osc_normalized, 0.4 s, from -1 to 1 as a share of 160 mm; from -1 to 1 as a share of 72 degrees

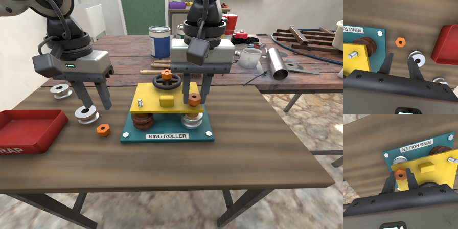R 393 -53 903, 0 0 -100, 1 100 0, 29. L 397 184 882, 0 0 -100, 12 99 0, 41. Base. Head 0 43. Camera 123 0 1101, 73 0 -68, 0 -100 0

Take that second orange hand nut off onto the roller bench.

[0.000, 0.001, 0.002, 0.000, 0.000, 0.042, 1.00, 0.039, 0.005, 0.036, 0.000, 0.000, -0.229, 0.26, 0.000, 0.000, 0.000, 0.000, 0.000]
